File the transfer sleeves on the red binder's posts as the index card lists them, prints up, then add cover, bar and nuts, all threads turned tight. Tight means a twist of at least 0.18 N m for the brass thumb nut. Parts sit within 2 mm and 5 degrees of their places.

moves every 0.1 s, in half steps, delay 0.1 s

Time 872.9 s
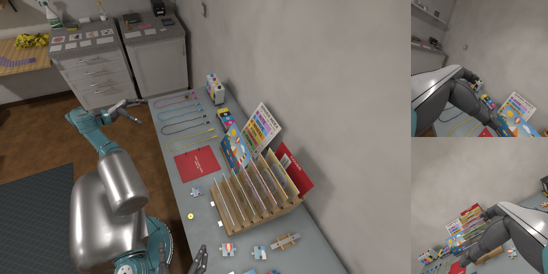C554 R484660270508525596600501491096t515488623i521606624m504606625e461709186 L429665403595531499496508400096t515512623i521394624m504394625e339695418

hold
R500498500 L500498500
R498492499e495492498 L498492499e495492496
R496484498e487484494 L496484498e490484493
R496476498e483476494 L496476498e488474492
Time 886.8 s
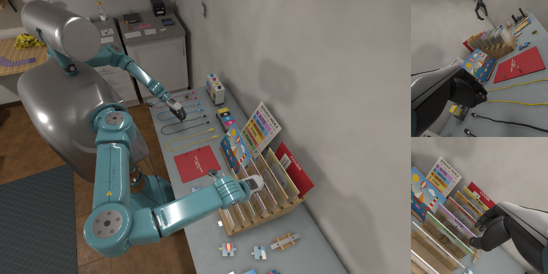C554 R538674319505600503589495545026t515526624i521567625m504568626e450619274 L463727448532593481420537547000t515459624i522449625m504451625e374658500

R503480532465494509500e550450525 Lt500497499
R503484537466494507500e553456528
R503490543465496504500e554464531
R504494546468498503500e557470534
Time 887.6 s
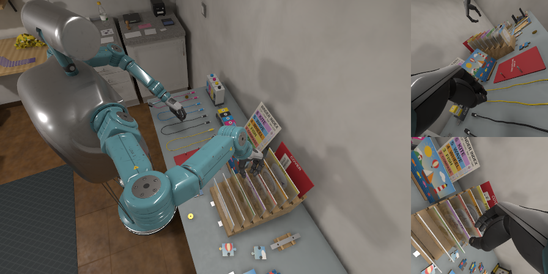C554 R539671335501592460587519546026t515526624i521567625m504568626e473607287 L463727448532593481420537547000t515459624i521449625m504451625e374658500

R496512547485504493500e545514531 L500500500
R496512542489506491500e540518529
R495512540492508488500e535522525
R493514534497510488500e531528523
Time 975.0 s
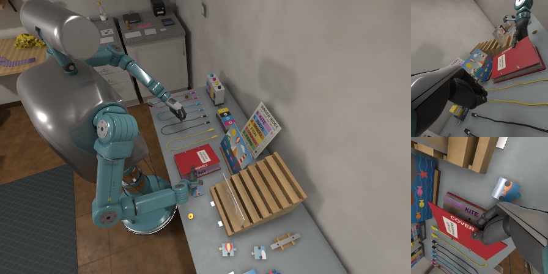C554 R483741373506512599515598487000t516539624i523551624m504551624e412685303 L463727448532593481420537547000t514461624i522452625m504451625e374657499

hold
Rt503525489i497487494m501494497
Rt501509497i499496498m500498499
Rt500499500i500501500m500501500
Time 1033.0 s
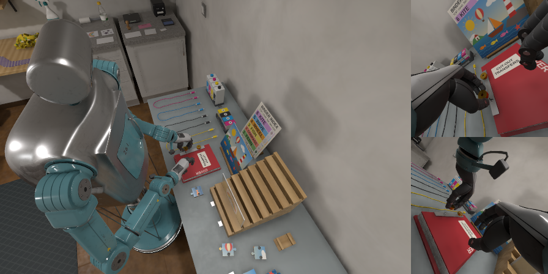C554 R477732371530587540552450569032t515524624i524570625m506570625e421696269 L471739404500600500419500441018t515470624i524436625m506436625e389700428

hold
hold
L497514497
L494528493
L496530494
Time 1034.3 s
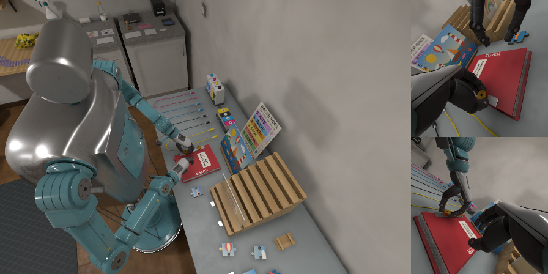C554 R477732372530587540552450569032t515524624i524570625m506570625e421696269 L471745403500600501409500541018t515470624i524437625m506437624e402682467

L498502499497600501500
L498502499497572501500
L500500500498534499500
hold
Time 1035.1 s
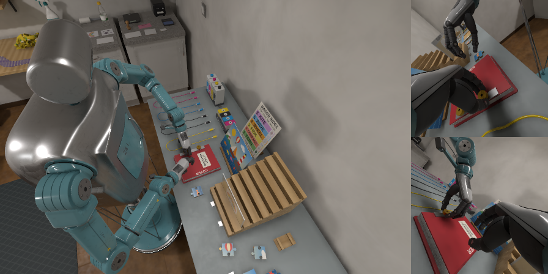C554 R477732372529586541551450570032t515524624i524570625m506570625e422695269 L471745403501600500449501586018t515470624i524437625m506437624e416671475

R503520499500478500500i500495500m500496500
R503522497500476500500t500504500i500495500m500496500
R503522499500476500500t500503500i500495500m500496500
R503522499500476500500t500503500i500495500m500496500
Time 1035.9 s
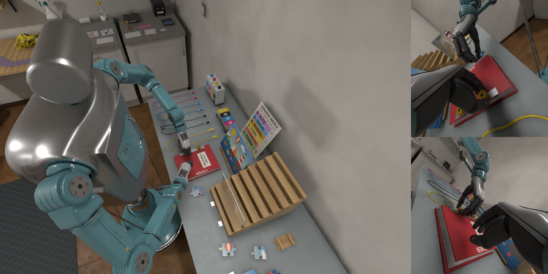C554 R477741371515586548525450583011t516533624i524558626m506560625e448683265 L471745403500600500449501586018t515470624i524437625m506437624e416671475

R502522501500476500500t500504500i500494500m500495500
R500520500500476500500t499504500i500495499m500495500
R500520500500482500500t499504500m500495500
R501520498499490502500t500504500m500496500
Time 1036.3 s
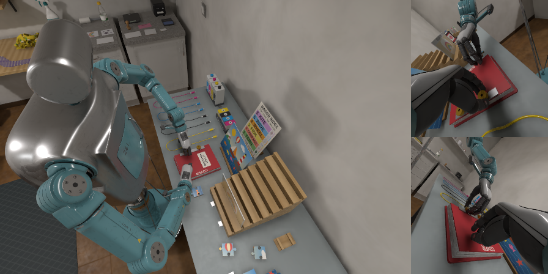C554 R477746371507586550511450586000t515537624i524551625m506554625e459677269 L471745403500600500449501586018t515470624i524437625m506437624e416671475

R500522500t500504500
R500524500t500500501i499500500m500499500
R498522499t500503499i498495499m500495498
Rt501511495i496489496m499489494
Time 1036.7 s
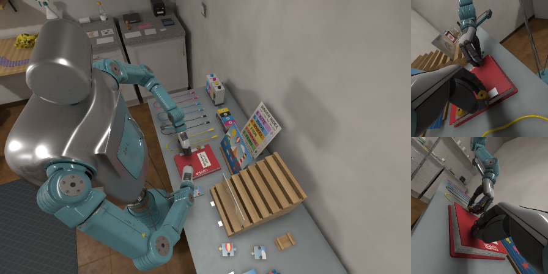C554 R477748371504586551508449586000t516547622i525554626m506553626e460677271 L471745403501600500449501586018t515470624i524437625m506437624e416671475

Rt503520489i495482493m498483491
Rt503518490i496484493m498484491
Rt502513494i496488495m499487494
Rt501508496i496494497m498490495 L500502500501520503500t501487497i499506498m499507497
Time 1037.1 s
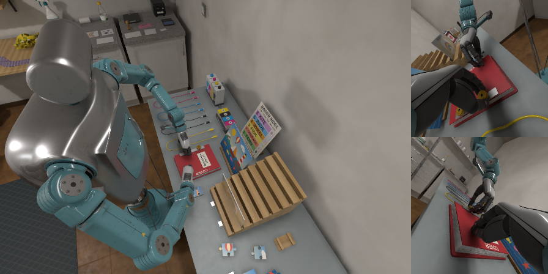C554 R477748372505586551508449586000t516549621i526547624m507552625e460678271 L471745403501600500449501586018t515470624i524437625m506437624e416671475

Rt500503499i496497499m498493497 L502504501501554503500t501486496
Rt500498501i498498499m497495498 L504504502502580501500m500508496
L505502502500596500500
L504502502500608500500m500507497
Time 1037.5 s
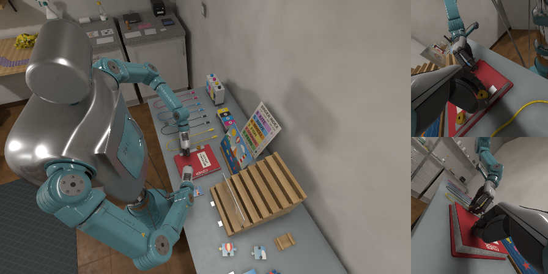C554 R477748372505586551508449586000t515548621i524551626m506552625e459678271 L471746403500600501487499599018t516470624i524437625m506438624e428668473

L502502501500616500500
Rt501498501 L502502501500618500500e583502437
L502502501499616502500
L502502501499616502500
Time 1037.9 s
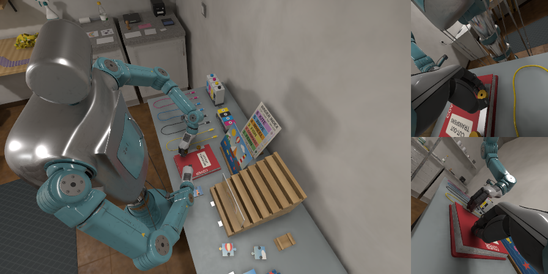C554 R477748372505586551508449586000t515548621i524551625m506552625e459678271 L471746403500600500563500577018t516470624i524437625m505438624e444669460

L502502501500616500500
L502502501500616500500e561488429
L502502501502616501500
L502502501503616499500t499487496e545482439
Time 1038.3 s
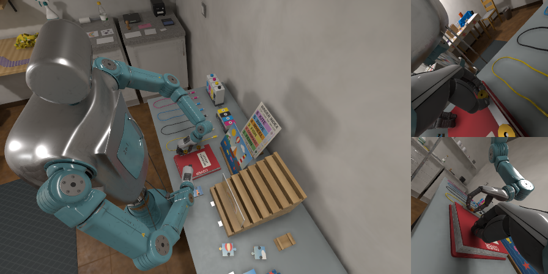C554 R477748372505586551508449586000t515549621i524551625m506552625e459678271 L471746403499600499600501506018t516470624i524437625m505438624e456667446

L502502501501616498500
L501502503500610500500
L501502503502572501500
L502502501502530501500
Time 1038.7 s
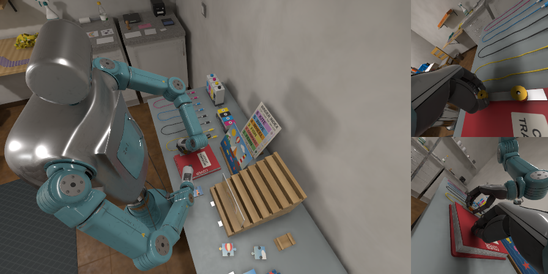C554 R477748371505586551508449586000t515549621i524551625m506552625e459678271 L471746403500600500574500433018t516470624i524437625m505438624e461664438

hold
hold
L501502503500500500500t499489498i499505499m500505498
L501502503500496500500t500496499i500502499m500502499
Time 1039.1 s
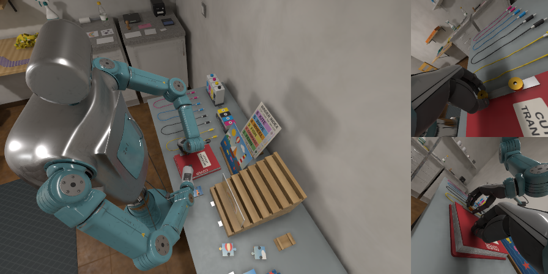C554 R477748371505586551508449586000t515549621i524551625m506552625e459678271 L471746403499600500570501428018t515470623i524437625m505438624e461664438

L501502503500456500500t500501500i500499500m500499500
L500502500500410500500i500498500m500499500
L500502500500386500500t501501500i500498500m500498500e476510539
L502502501500384500500t501502500i500497500m500498500
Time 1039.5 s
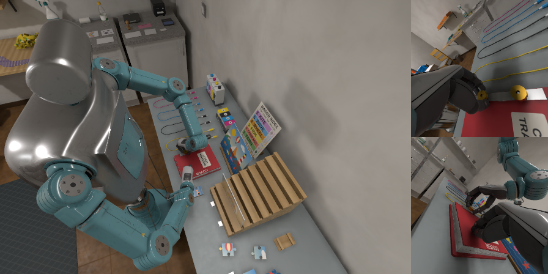C554 R477748372505586551508449586000t515549621i524551625m506552625e459678271 L471746403500600500593500463022t514473624i524436625m505436624e458666442

L502500501500386500500m500498500
L502500501500386500500i500498500
L502500501500386500500t500501500i500498500m500498500e445504574
L500500500500386500500i500498501m501497501
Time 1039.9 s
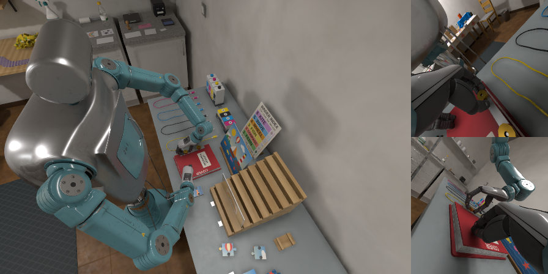C554 R477748372505586551508449586000t515549621i524551625m506552625e459678271 L471746403500600501590500544026t515474624i524433625m505434624e448668456

L500500500498386499500t500502501i500498501
L500500500498388499500
L500500500500390500500e429488560
L500500500501394498500
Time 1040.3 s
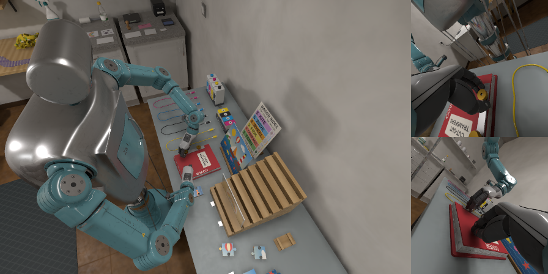C554 R477748372505586551508449586000t515549621i524551625m506552625e459678271 L471746403499600501529500596030t515476625i524431626m506431625e434667470

L499500497499398497500e424504536
L498500495498402499500e406536514
L497500497498402499500e398554493
L501500498501404498500
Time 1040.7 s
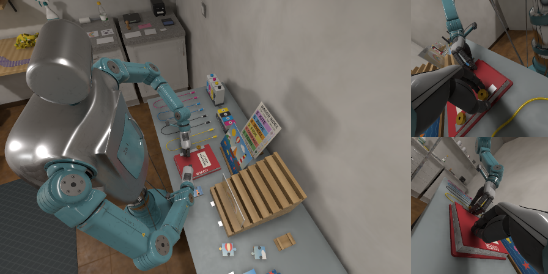C554 R477748372505586551508449586000t515549621i524551625m506552625e459678271 L471746403498600501457499590030t515476625i524431626m506431625e416672474

L503500497501404498500
L503500497501396498500e401578427
L502500501501388498500
L501500503503384499500
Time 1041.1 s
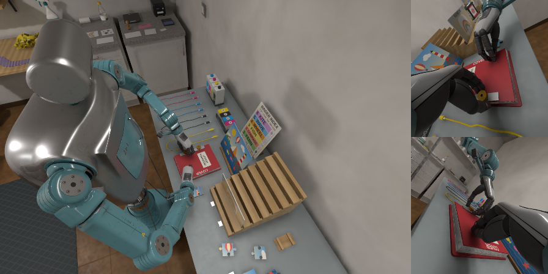C554 R477748372505586551508449586000t515549621i524551625m506552625e459678271 L471746403499600499408499539030t515476625i524431626m506431625e397687461

L501500503503382499500
L502500501503382499500e462558340
L500500500504394500500e494540363
L499498497504434502500
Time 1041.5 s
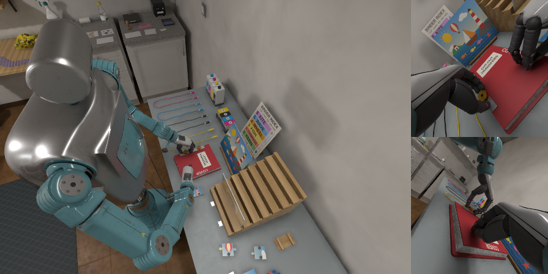C554 R477748371505586551508449586000t515549621i524551625m506552626e459678271 L471746403500600499409499459030t515476625i524431626m506431625e388699431

hold
L500500500
hold
Lt500498499i500502499
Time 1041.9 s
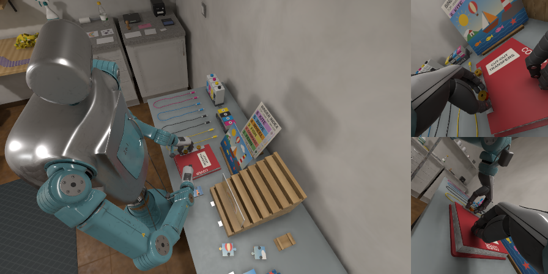C554 R477748372505586551508449586000t515549621i524551625m506552626e459678271 L471746403499600500419499442030t515476625i524431626m506431625e388700427

Lt500493499i500506499m500505500
L498502499t500494500i500506500
L498502499500528500500t500499500m500505500
L500500500500574500500t500499500i500499500m500500499e501476604
L501502503500604500500t500494498i499502499m500502499
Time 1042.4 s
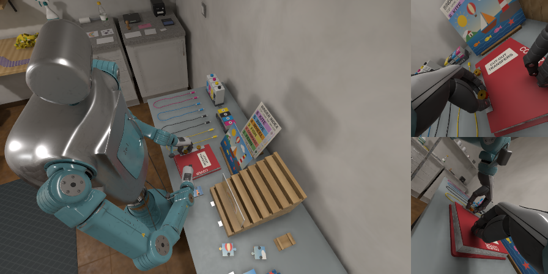C554 R477748371505586551508449586000t515549621i524551625m506552626e459678271 L471746403499600500411499454022t515472624i524436626m506436625e388698436

L500500500498614499500t501487496i499505498m500505498
L501500498497616501500t501484496i499508498m500506498e563426643
L501500498497616501500t501486496
L500498500497610501500t501485496i499508498m500507498
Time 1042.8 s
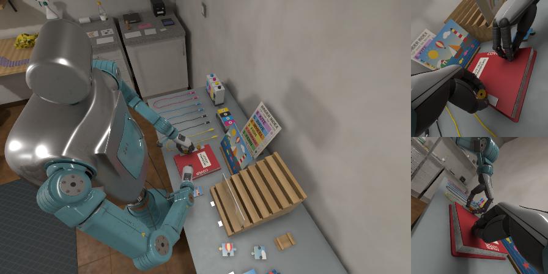C554 R477748372505586551508449586000t515549621i524551625m506552626e459678271 L471746403499600501406499534018t515470624i524436625m506436624e400684465

L500500500497602501500
L500500500499594502500
L500500500499592502500
L499500502499592502500
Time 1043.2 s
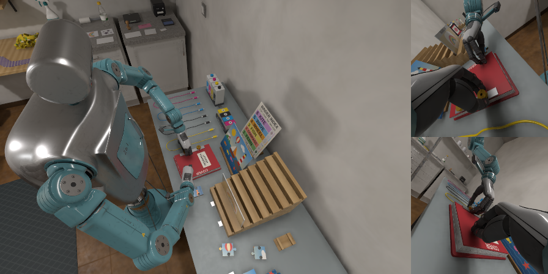C554 R477748371505586551508449586000t515549621i524551625m506552626e459678271 L471746403500600501452499588018t516470624i524436625m506437625e419670475

L499500502499598502500
L500500500499608502500
L498500499499614502500
L498500499499616502500
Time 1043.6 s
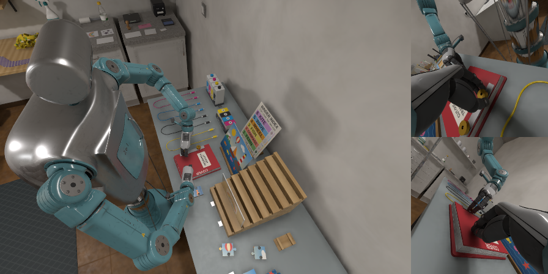C554 R477748371505586551508449586000t515549621i524551625m506552626e459678271 L471746403501600501523499597018t516469624i524436625m506436625e434669468

L498500499499616502500e581502431
L498500499501616503500
L500500500502616501500
L500500500500614500500e561488429
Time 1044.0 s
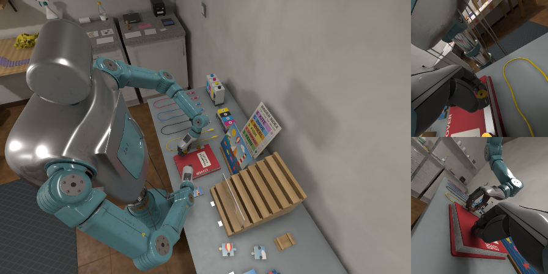C554 R477748372505586551508449586000t515549621i524551625m506552626e459678271 L471746403500600500588500548018t516469624i524436625m506437625e450669453

L500500500500614500500
L499500502500614500500e543482443
L499500502500614500500t499486496m500507497
L502500501500612500500
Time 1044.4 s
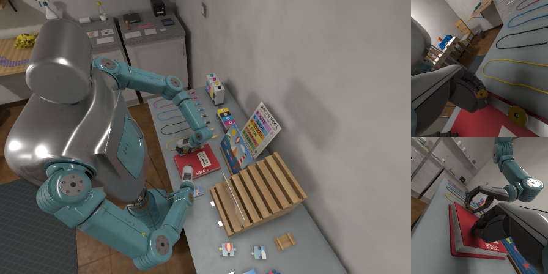C554 R477748372505586551508449586000t515549621i524551626m506552626e459678271 L471746403500600499595500468018t516469624i524436625m506437625e459666441

L502498501502580501500
L502498501500536500500
L502500501500508500500
hold
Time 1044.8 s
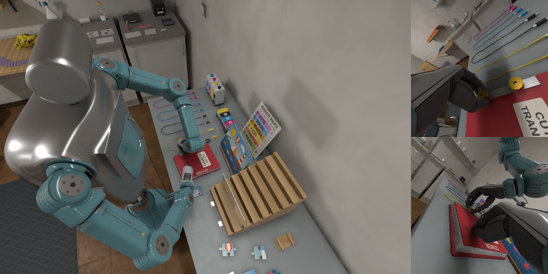C554 R477748372505586551508449586000t515549621i524551626m506552626e459678271 L471746403499600500570500428018t515470624i524437625m506437625e461665438

hold
L500500500500500500500t500490497i499505498m500505498
L500500500500496500500t500498500i500501500m500501500
L502500501500456500500t500501500i500499500m500499500
L502500501500410500500t500501500i500498500m500498500
